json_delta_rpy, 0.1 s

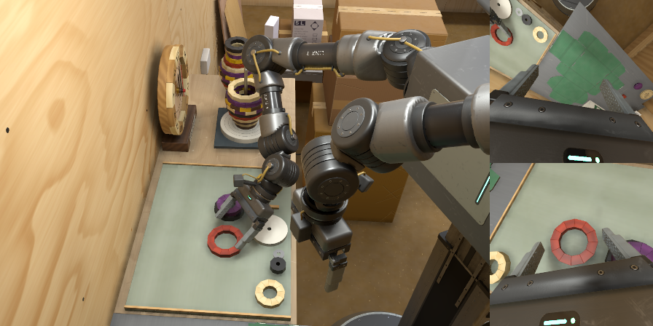R 482 -290 61, 70 9 -71, 12 -99 0, 104. L 453 59 396, 0 0 -100, 0 100 0, 110. Base. Camera 741 461 1091, -26 -66 -70, -93 37 0

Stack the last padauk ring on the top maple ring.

{"right": {"position": {"x": 2.8, "y": 0.8, "z": -6.4}}}
